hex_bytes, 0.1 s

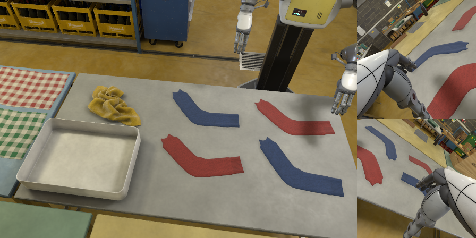R 325 814 1120, 0 100 0, -27 0 -96, 104, tips 9 -10 133, 25 112 135, 7 113 135, -11 113 131. L 704 890 797, -4 99 -15, 37 16 92, 104, tips 9 10 133, 25 -112 135, 6 -113 135, -11 -113 131. Base. Camera 1065, 1 79 62, 100 -1 0

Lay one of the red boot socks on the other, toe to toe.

8008008008008008000008008008008008008008008008008008008007E084B8607927F5746000800800800800800800800800800800800800800800800
